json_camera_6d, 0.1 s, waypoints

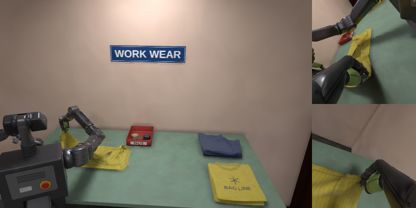R -710 208 1769, -5 92 39, -87 -23 43, 0, tips 14 36 124, 21 50 125, 6 49 125, -13 47 122, -28 49 109. L -761 330 1478, 2 93 36, -93 15 -34, 0, tips 14 -44 124, 23 -53 126, 4 -52 126, -13 -47 122, -27 -49 109. Base. Camera 994, 0 -93 -37
{"right": {"position": [-0.710, 0.208, 1.769], "rotation": [-0.488, 0.317, -0.813, -0.871, -0.229, 0.434], "gripper": 0.000, "thumb": [0.014, 0.036, 0.124], "index": [0.021, 0.050, 0.125], "middle": [0.006, 0.049, 0.125], "ring": [-0.013, 0.047, 0.122], "little": [-0.028, 0.049, 0.109]}, "left": {"position": [-0.761, 0.330, 1.478], "rotation": [0.375, 0.332, -0.866, -0.927, 0.153, -0.343], "gripper": 0.000, "thumb": [0.014, -0.044, 0.124], "index": [0.023, -0.053, 0.126], "middle": [0.004, -0.052, 0.126], "ring": [-0.013, -0.047, 0.122], "little": [-0.027, -0.049, 0.109]}, "base": [0.000, 0.000, 0.000]}

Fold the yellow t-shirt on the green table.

{"right": {"position": [-0.735, 0.228, 1.781], "rotation": [-0.488, 0.318, -0.813, -0.871, -0.240, 0.429], "gripper": 0.000, "thumb": [0.018, 0.066, 0.110], "index": [0.019, 0.032, 0.117], "middle": [0.005, 0.040, 0.120], "ring": [-0.013, 0.048, 0.122], "little": [-0.028, 0.050, 0.109]}, "left": {"position": [-0.785, 0.349, 1.486], "rotation": [0.405, 0.306, -0.862, -0.912, 0.203, -0.356], "gripper": 0.000, "thumb": [0.019, -0.074, 0.109], "index": [0.019, -0.035, 0.118], "middle": [0.005, -0.042, 0.121], "ring": [-0.013, -0.047, 0.122], "little": [-0.027, -0.050, 0.109]}, "base": [0.000, 0.000, 0.000]}
